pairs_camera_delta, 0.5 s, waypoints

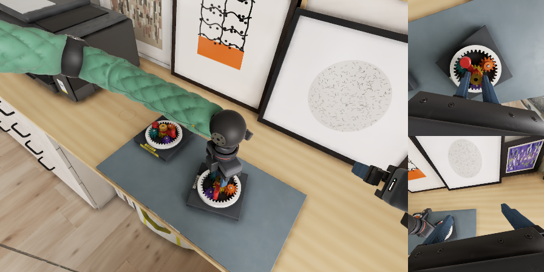R 313 78 387, 27 -4 96, 89 38 -23, 110. L 49 124 707, -2 68 73, 44 67 -60, 26. Camera 685, 3 -68 -73

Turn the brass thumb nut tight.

R: position x=+0 y=+0 z=+0 | L: position x=-1 y=+0 z=-1 rotation rx=-1.7 ry=+43.3 rz=+47.0 grip=-9
